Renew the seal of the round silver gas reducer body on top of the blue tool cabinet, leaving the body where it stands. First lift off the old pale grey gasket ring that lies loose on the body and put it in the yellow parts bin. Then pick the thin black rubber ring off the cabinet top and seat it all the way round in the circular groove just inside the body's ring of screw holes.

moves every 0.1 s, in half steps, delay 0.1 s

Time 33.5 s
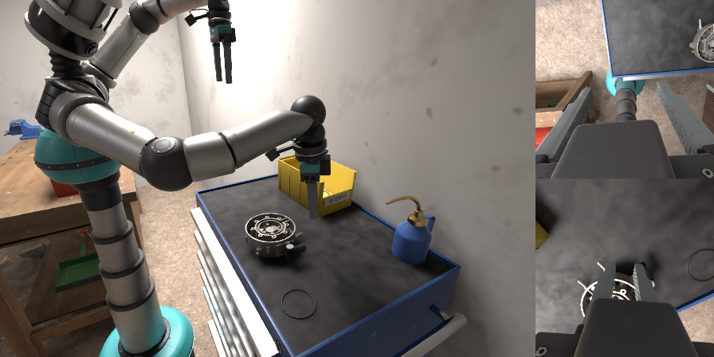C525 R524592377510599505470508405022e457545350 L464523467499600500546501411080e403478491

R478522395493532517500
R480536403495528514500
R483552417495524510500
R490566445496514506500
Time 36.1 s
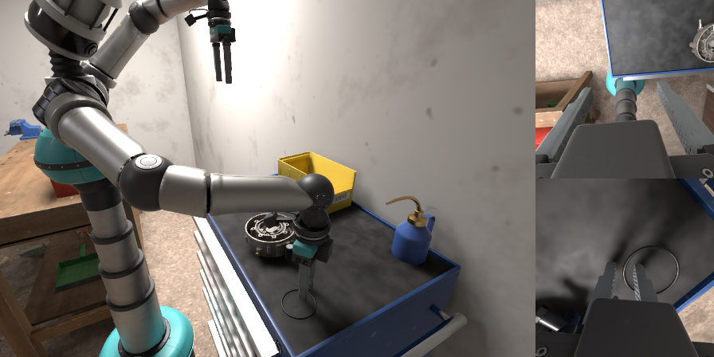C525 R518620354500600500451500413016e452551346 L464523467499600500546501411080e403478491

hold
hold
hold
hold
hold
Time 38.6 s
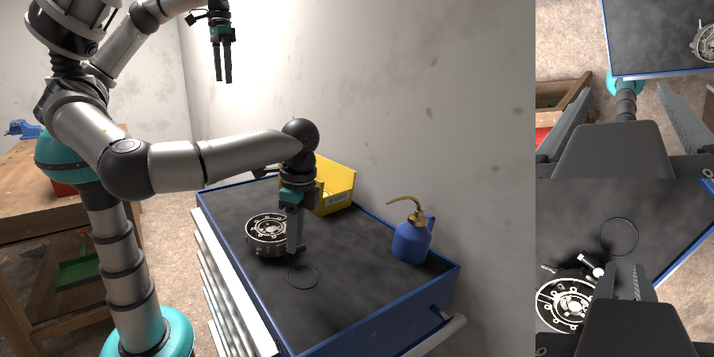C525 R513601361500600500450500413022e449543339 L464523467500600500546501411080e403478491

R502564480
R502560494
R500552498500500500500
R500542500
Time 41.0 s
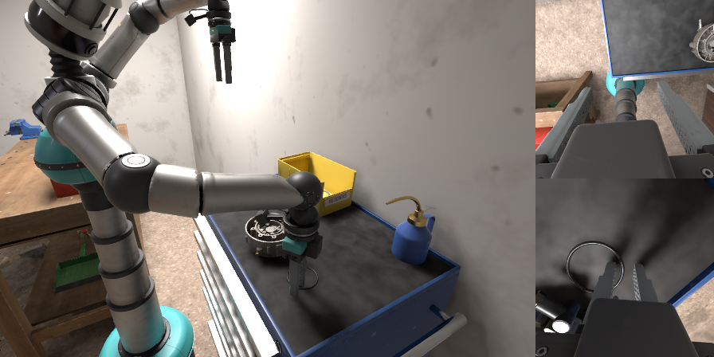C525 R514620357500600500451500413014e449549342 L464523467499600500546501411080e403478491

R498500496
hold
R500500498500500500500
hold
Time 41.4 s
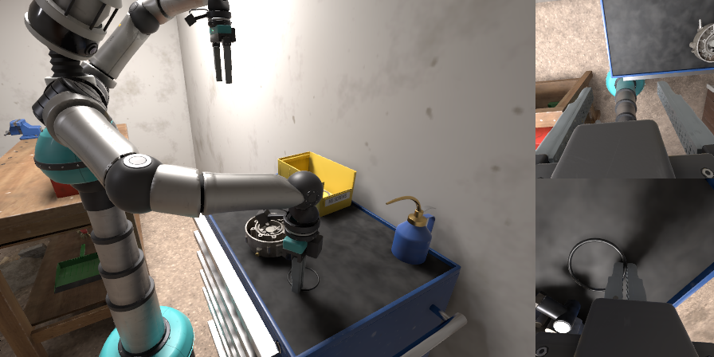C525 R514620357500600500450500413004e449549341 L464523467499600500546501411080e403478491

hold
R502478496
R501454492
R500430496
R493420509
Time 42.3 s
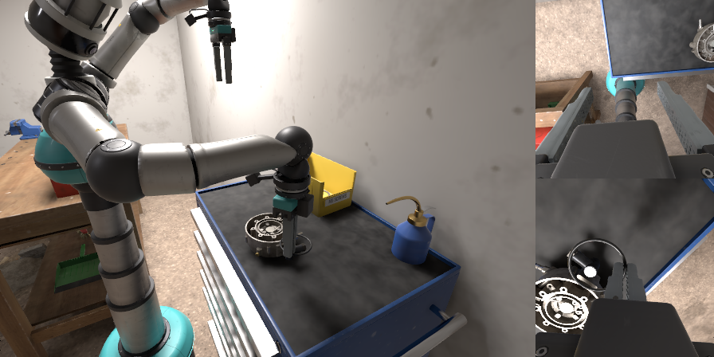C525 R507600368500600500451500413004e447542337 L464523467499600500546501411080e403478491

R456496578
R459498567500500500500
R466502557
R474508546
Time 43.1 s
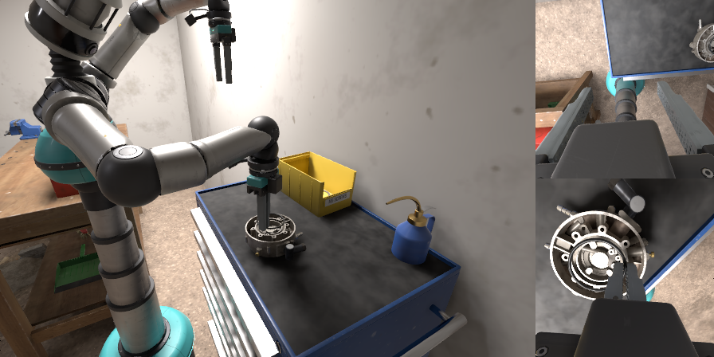C525 R495602388500600500450500413004e449545339 L464523467499600500546501411080e403478491

hold
hold
R500510500
R500518502
R500518502
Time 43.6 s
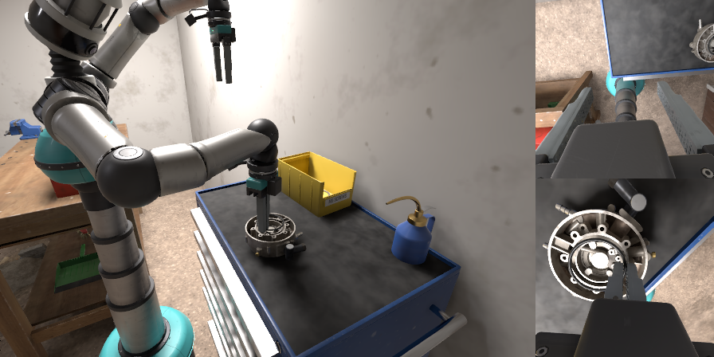C525 R495605388500600500451500413004e448546340 L464523467499600500546501411080e403478491

R500512500
hold
R500502500
hold
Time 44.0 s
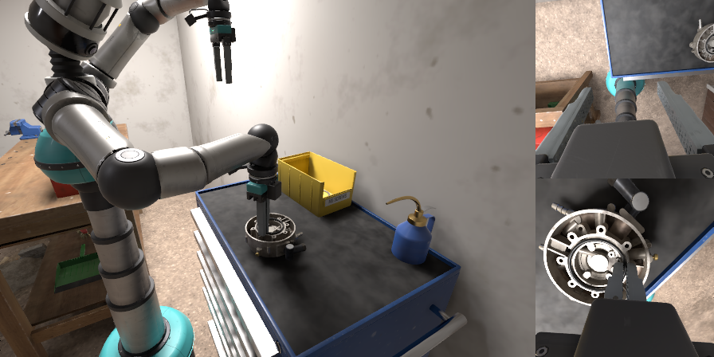C525 R495606388500600500451500413004e448546340 L464523467499600500546501411080e403478491

hold
R500500500500500500511
hold
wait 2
R500492500500500500540
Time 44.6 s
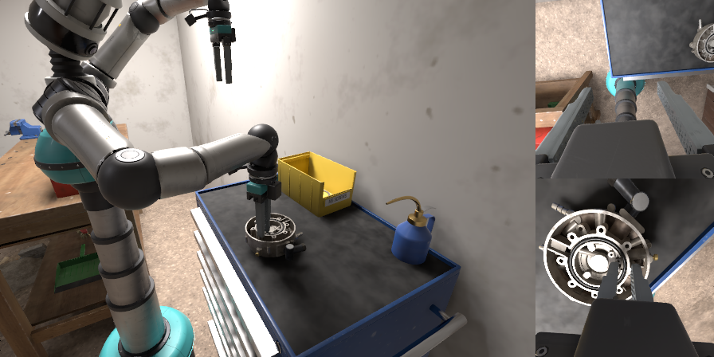C525 R495606388500600500451500413015e448546340 L464523467499600500546501411080e403478491

R500476500500500500540
R496458502500500500540
R490442503500500500540
R486434503500500500538
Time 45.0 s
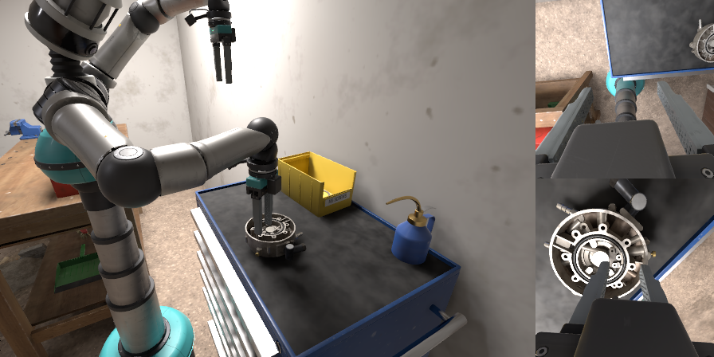C525 R494600388500600500451500413046e449544339 L464523467499600500546501411080e403478491

R480432506
R475436508
R473444508
R475454508
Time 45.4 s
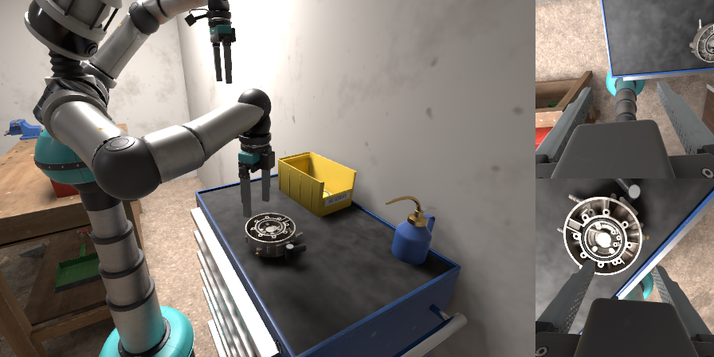C525 R489585390500600500451500413080e449540338 L464523467499600500546501411080e403478491

R479464508
R484476505
hold
hold
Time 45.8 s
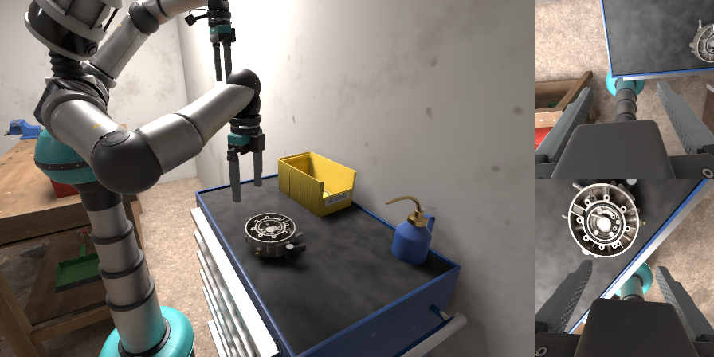C525 R485579391500600500451500413080e449539338 L464523467499600500546501411080e403478491

hold
hold
hold
hold
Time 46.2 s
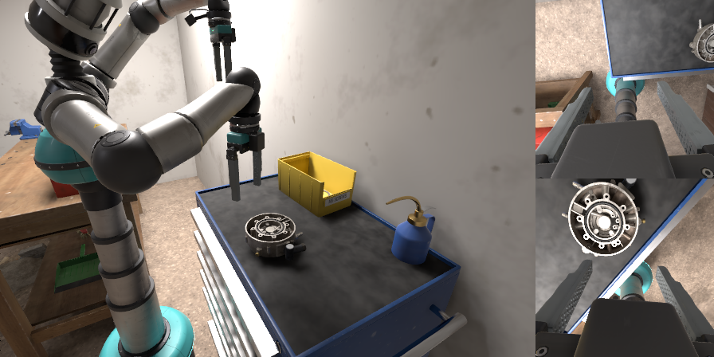C525 R485579391500600500451500413080e449539339 L464523467499600500546501411080e403478491

hold
hold
hold
hold
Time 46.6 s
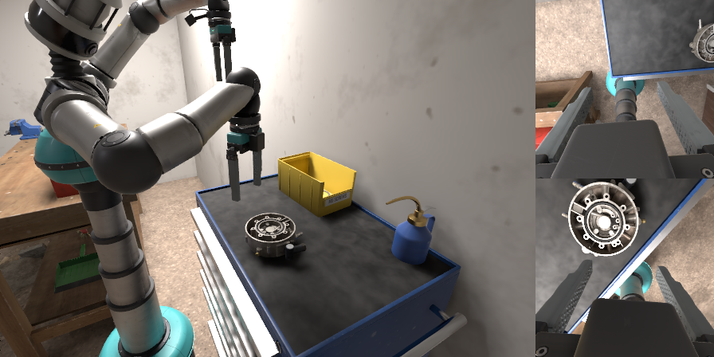C525 R485579391500600500451500413080e449539339 L464523467499600500546501411080e403478491

done
